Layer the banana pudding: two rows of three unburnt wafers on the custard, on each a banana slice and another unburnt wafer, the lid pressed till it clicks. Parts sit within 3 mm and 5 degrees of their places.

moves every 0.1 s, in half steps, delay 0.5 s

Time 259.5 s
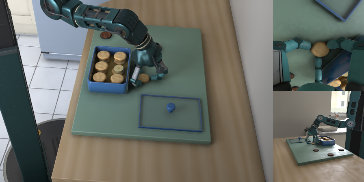C545 R521725485500600500400500506044t500472636i527516637m472516637e448674520

hold
Ri500500501
Rt500504500i498499500m502499500
Rt500506500i496497500m504498500
hold
Rt500504500i496497500m504498500
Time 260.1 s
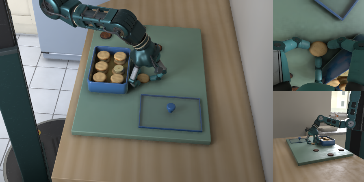C545 R520725485500600500400500506047t500469636i528516636m472516636e447674521

Rt500499500i499500500m500500501
Rt500500499i497498499m503498499
Rt500502498i495497497m504497497
R500494500
R500484500m504498498
R498466499
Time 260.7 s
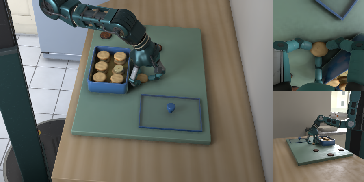C545 R520725485500600500400500506039t500474637i525515637m475514637e447674521

R496446499500500497500t500503499
R480424502499500492500
R461418506500502484500
R434440510501504474500
R416470513499504467500
R418500517497504469500
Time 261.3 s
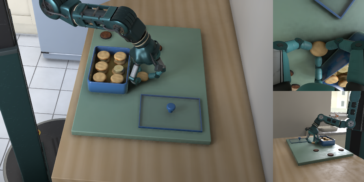C545 R520722485500600501400500506037t500474636i524514636m476514636e447674521

R436518514498504475500
R462524508500502484500
R483522501499502492500
R496514499
hold
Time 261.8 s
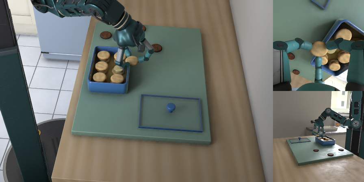C545 R508706487517598500402517508037t500474636i524514636m476514636e435673531

hold
hold
hold
hold
hold
